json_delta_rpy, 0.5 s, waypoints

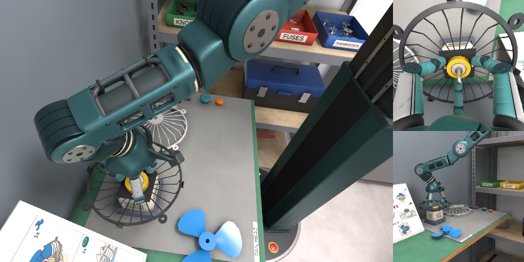R 471 197 113, 1 1 -100, 66 75 1, 59, tips 0 -38 152, 33 19 153, -33 19 153. Base. Camera 373 426 578, -6 -63 -77, -100 0 8

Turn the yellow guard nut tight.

{"arm": {"position": {"x": 0.4, "y": 0.3, "z": -0.4}, "rotation": {"roll": 0.0, "pitch": -0.1, "yaw": -0.2}, "grip": 0.32, "thumb": {"thumb_x": 0.0, "thumb_y": 6.0, "thumb_z": 0.0}, "index": {"index_x": -5.0, "index_y": -3.0, "index_z": 0.0}, "middle": {"middle_x": 5.0, "middle_y": -3.0, "middle_z": 0.0}}, "base": {"forward": 0.1, "left": 0.0, "turn_left": 0.0}}
